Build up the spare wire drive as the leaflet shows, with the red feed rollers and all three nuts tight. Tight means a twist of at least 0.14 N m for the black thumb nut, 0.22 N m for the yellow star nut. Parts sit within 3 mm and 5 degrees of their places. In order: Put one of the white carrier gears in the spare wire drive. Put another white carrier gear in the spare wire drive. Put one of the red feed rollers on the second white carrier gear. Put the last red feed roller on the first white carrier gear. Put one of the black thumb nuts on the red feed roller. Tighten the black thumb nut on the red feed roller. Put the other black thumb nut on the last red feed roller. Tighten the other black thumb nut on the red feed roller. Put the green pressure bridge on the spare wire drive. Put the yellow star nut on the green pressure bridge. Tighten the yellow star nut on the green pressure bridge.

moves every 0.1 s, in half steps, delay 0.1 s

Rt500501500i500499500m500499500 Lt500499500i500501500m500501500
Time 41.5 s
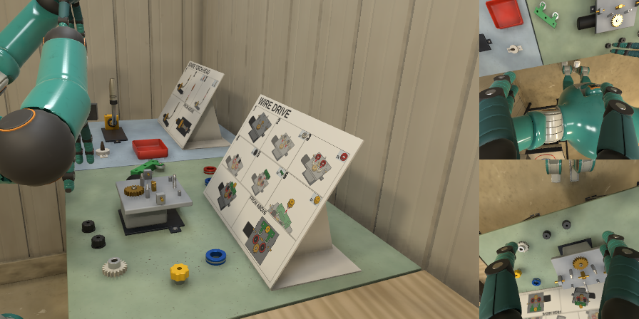C520 R422572439500600501485499599126t500425646i512574647m488574647e438539370 L397516508501600499516499401126t500575645i512426647m488426647e365495564

R503496495t500509500i500491500m500491500 L507504504t500491500i500509500m500509500
R509490487t500512500i500488500m500488500e494486481 L517512511t500488500i500512500m500512500
R514486482t500511500i500489500m500489500e490476475 L532528521t500489500i500511500m500511500e516524513
R514484482499500502500t500508499i500490499m500490499e489476477 L547546531t500492500i500511500m500511500
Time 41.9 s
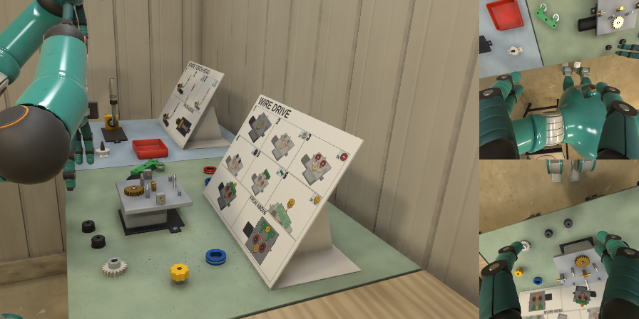C520 R424571437500600501485499599111t500435646i512563647m488563647e437538369 L400518510501600499516499401112t500565646i512436647m488436647e366496565

R514484482t500506500i500489500m500489500e489478481 L559562539t500493500i500511500m500511500
R514486482t500506500i500489500m500489500e489478478 L564572542t500494500i500511500m500511500
R509490487t500506500i500488500m500488500 L566576543t500494500i500511500m500511500
Rt500507500i500489500m500489500 L569576542t500494500i500511500m500511500e510526512
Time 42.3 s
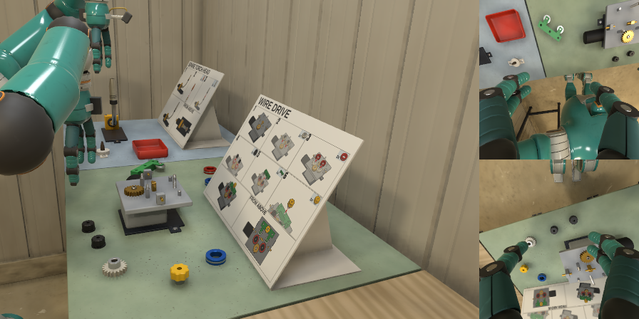C520 R426567434500600501484499599091t500443646i512551647m488551647e435533363 L413532518500600499516499401091t500557646i512449647m488449647e369503569

Rt500508500i500489500m500489500 L570576543502500501500t500493500i500511500m500511500e512522508
Rt500508500i500488500m500488500 L568576544t500492500i500511500m500511500e514524507
Rt500509500i500488500m500488500 L568576544t500491500i500512500m500512500
Rt500509500i500488500m500488500 L568574544t500491500i500512500m500512500
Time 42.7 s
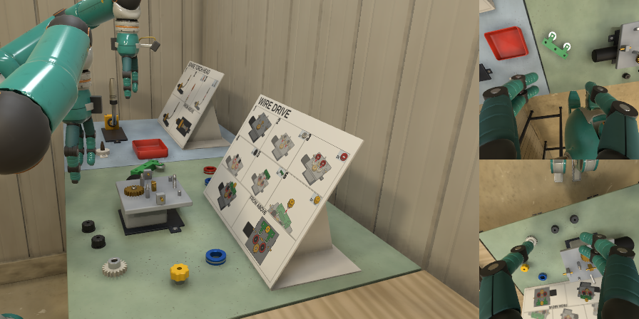C520 R427567433500600501484499599068t500452646i512537647m488537647e434532362 L428549527499600500516500401070t500549646i512462647m488462647e372509571

Rt500509500i500488500m500488500 L567572541t500491500i500512500m500512500
Rt500511500i500494500m500494500 L563566539t500491500i500506500m500506500
Rt500512500i500494500m500494500 L551552533t500489500i500506500m500506500
Rt500512500 L536534523t500488500i500504500m500504500
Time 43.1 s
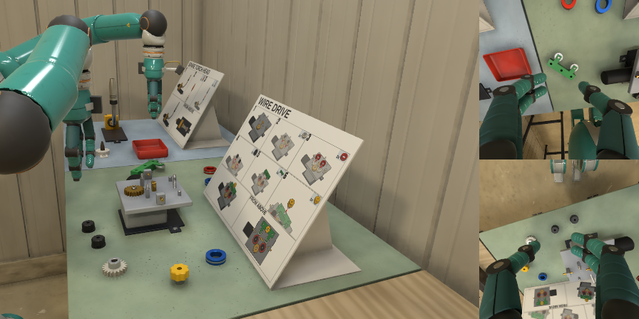C520 R427567433500600501484499599045t500464646i512526647m488526647e434532362 L443564536499600500516500401048t500538646i512473647m488473647e378515571

Rt500501499 L520518513i500501500m500501500
Rt500507498i500493498m500493498 Lt500493498i500507498m500507498
Rt500505500i500499500m500499500 Lt500495500i500501500m500501500
Rt500507499i500496499m500496499 Lt500493498i500505499m500505499
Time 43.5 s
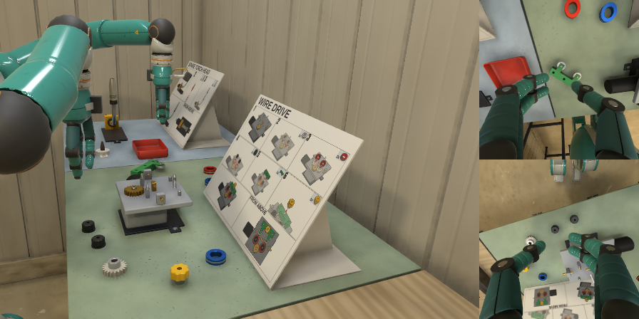C520 R427567433500600501484499599032t500472645i512521646m488521646e434532362 L446568539500600500516500401031t500526645i512478646m488478646e380518570

Rt500499501i500503501m500503501 Lt500500501i500498500m500498500
Rt500501500 Lt500500501 B501502495
Lt500501501 B505508481
Rt500501500 B509516463
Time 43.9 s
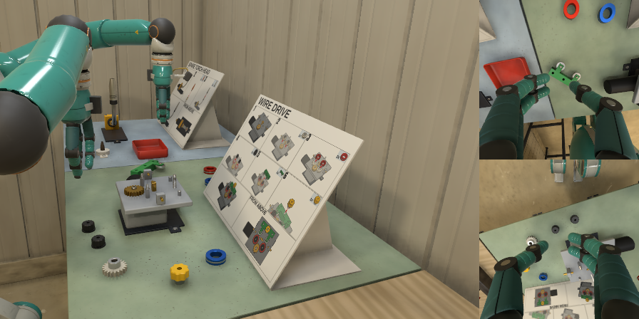C520 R426567433500600501486499599030t500475645i512522647m488522647e434532362 L448567538500600500515500401030t500524646i512478646m488478646e381518571

B513523448
B515526440
B516526439
B514524444
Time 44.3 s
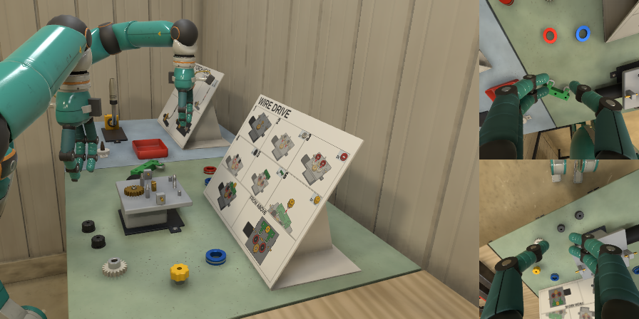C520 R428567428500600501502499600030t500476645i512523647m488523647e425532357 L466568529500600500499500400030t500524646i512477646m488477646e403517571

B511519455
B507512471
hold
hold
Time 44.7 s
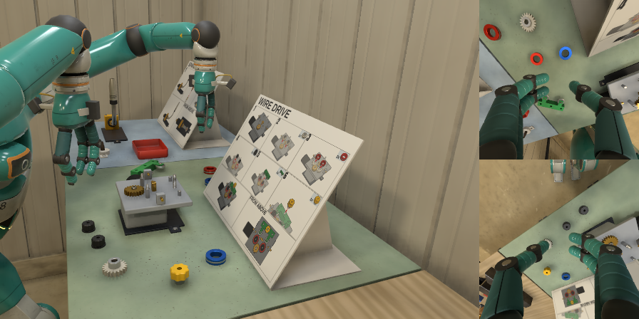C520 R429567425500600501514499599030t500476645i512523647m488523647e415532354 L478568520499600500487500401030t500524646i512477646m488477646e423517569

hold
hold
hold
hold
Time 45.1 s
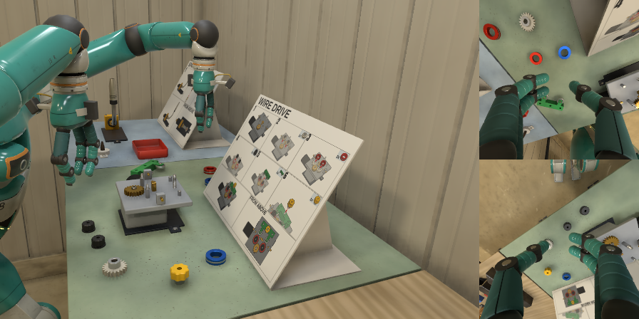C520 R428567424500600501513499599030t500476645i512523647m488523647e415532354 L477567519500600500487500401030t500524646i512477646m488477646e423517569

hold
R501500498500498500500 L502500501500498500500
R510506494500486500500e493494492 L510504507500486500500
R518516487500472500500e486490484 L521510515500472500500
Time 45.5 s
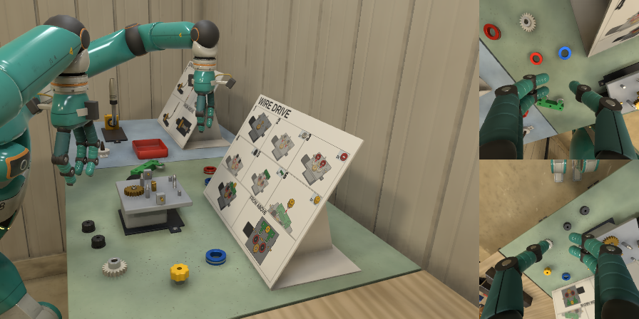C520 R429567424500600501511499599030t500476645i512523647m488523647e415532354 L478568520500600500489500401030t500524646i512477646m488477646e423518569

R529532479500450500500e483496480 L536524525500450500500
R539548473500430500500e488518480 L550538534501430498500
R545564469500412500500e491542478 L554548539501420498500
R547576466500402500500e492550480 L556556540501414498500
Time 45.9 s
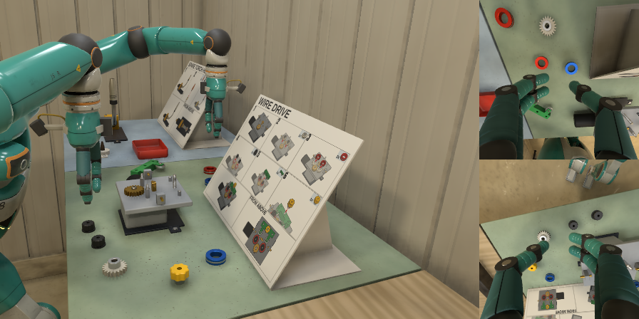C520 R436576419500600500468500595030t500476645i512523647m488523647e412533350 L487574526500600500532500405030t500524646i512477646m488477646e425519568

R545572469500406500500 L556558540501412498500
R539562473500416500500 L555554537501414498500
R529546479500436500500 L552556538501416498500
R519528485501460498500 L550552534501420498500
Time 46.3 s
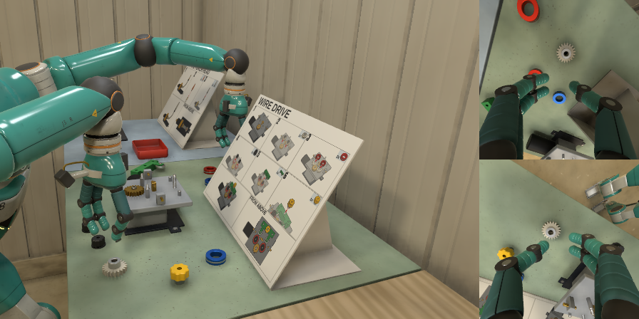C520 R445591412499600500417499555030t500476645i512523647m488523647e411543347 L499586534500600500583500445030t500524646i512477646m488477646e431525564

R511514492501480498500 L538538526501438498500
L525522517501460498500
L512510511501482498500
hold
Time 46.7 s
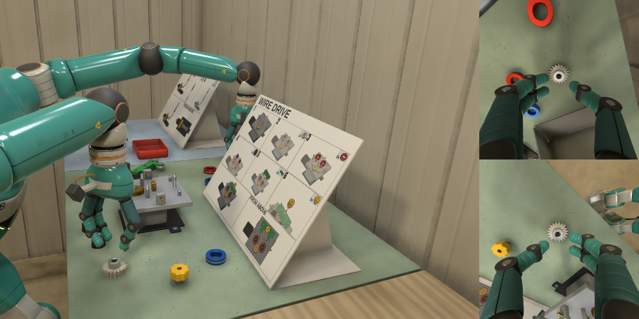C520 R447593410500600500410500543030t500476645i512523647m488523647e410546346 L507593540500600500599500483030t500524646i512477646m488477646e435530559

L500500500500500500500
hold
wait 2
L499512497
L500524496
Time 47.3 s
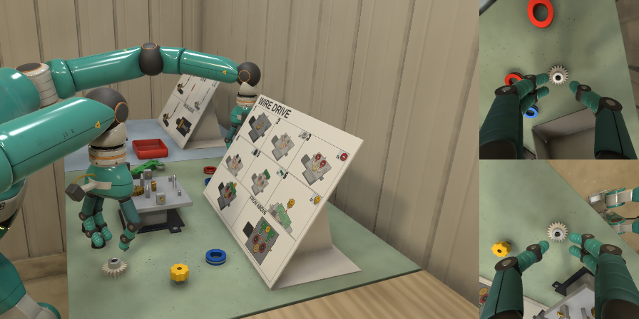C520 R447593410500600500410500544030t500476645i512523647m488523647e410546346 L507594540500600500599500483030t500524646i512477646m488477646e436530558

L500530496
L499528497
L500524500502500501500
L500520500
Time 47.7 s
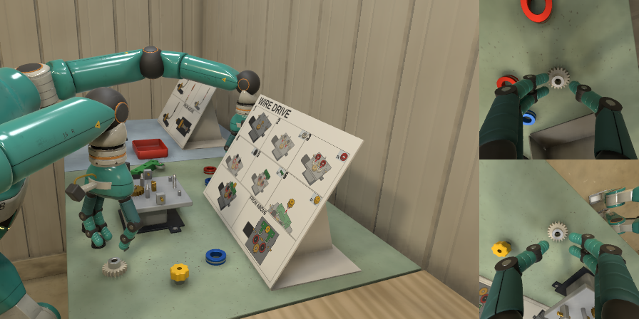C520 R447593411500600500410500544030t500476645i512523647m488523647e410546346 L507600539500600500599500483030t500524646i512477646m488477646e436533559

hold
hold
L500500500
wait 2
L500502500t500494500i500504501m500504501
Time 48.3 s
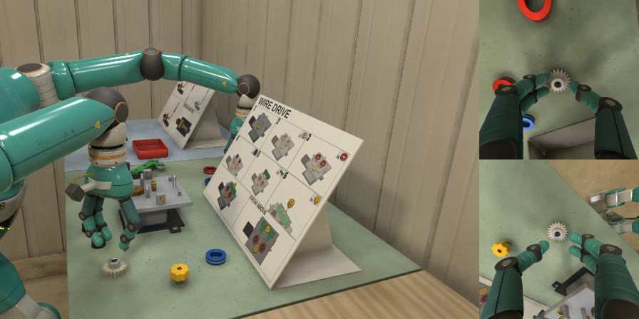C520 R447593410500600500410500544030t500476645i512523647m488523647e410546346 L507602539500600501599500484030t500524646i512477646m488477646e436534558

L500506500e501498498
Lt500494499i500504500m500504500e499494497
Lt500494500i500506500m500506500
Lt500494500i500506500m500506500
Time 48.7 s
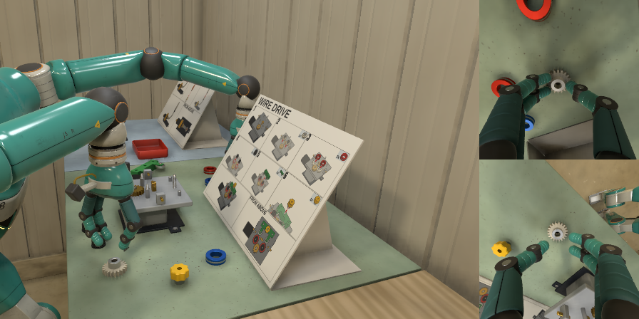C520 R447593410500600500410500544030t500476645i512523647m488523647e410546346 L507603539500600501599500484021t500518646i512480647m488480647e437533558

Lt500495500i500505500m500505500
Lt500500499i500501500
Lt500495497i500504498m500503498
Lt500491496i500507497m500506497
Lt500487495i500509496m500508497
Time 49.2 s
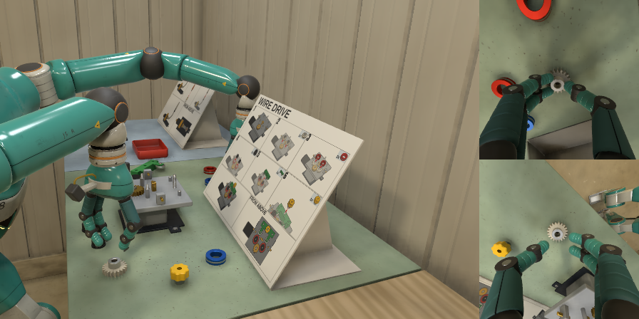C520 R447593410500600500410500544030t500476645i512523647m488523647e410546346 L507603539500600501599500484014t500515645i512484647m488485647e437533558

L500496500t500488496i500508497
L500492500t500489496
L497482496t500490496i500509497
L492472489500496500500
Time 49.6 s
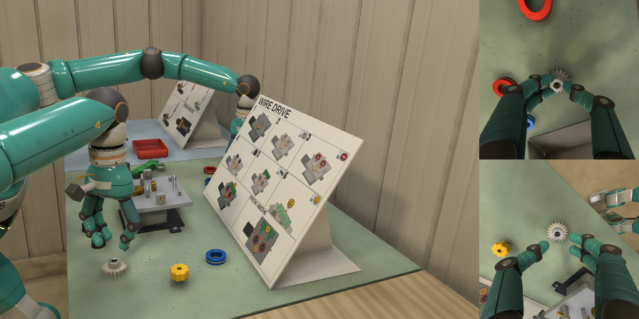C520 R447593411500600500410500544030t500476645i512523647m488523647e410546346 L507602539500600501599501484012t500514645i512484646m488485646e437533558

L478462469500490500500
L459460448500486500500
L446458434500482500500
L441458427500478500500
